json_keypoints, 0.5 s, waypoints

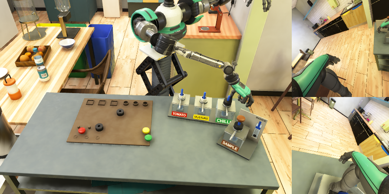R 651 -62 132, -2 2 -100, 93 36 -1, 75, tips 20 0 124, 24 90 125, 6 90 125, -10 40 66, -21 39 60. L 381 400 464, 0 0 -100, -100 0 0, 96, tips 15 12 123, 21 -106 124, 4 -106 125, -13 -107 122, -28 -104 102. Base. Camera 1083 -1080 985, -59 49 -64, 65 76 -1
{"right": {"points": [654.3, -65.1, 251.7, 607.2, -79.3, 132.5, 695.6, -45.5, 131.1], "thumb": [19.8, 0.1, 124.4], "index": [24.0, 89.7, 125.3], "middle": [6.0, 89.7, 125.0], "ring": [-9.7, 40.0, 65.9], "little": [-21.0, 39.2, 59.8]}, "left": {"points": [380.9, 400.1, 584.2, 322.7, 400.0, 464.3, 438.7, 400.1, 464.1], "thumb": [15.1, 12.0, 123.1], "index": [21.1, -105.7, 124.2], "middle": [4.0, -106.2, 125.3], "ring": [-12.5, -106.9, 121.6], "little": [-28.1, -104.4, 102.2]}, "base": [0.0, 0.0, 0.000]}

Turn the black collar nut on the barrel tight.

{"right": {"points": [606.5, -103.1, 249.4, 562.4, -116.6, 129.9, 646.6, -84.4, 129.1], "thumb": [9.9, 4.4, 123.5], "index": [24.0, 89.9, 125.3], "middle": [6.0, 89.9, 125.0], "ring": [-9.7, 40.7, 65.5], "little": [-21.7, 39.0, 59.1]}, "left": {"points": [381.1, 399.6, 584.3, 322.8, 399.5, 464.4, 438.8, 399.6, 464.2]}, "base": [0.0, 0.2, 0.000]}
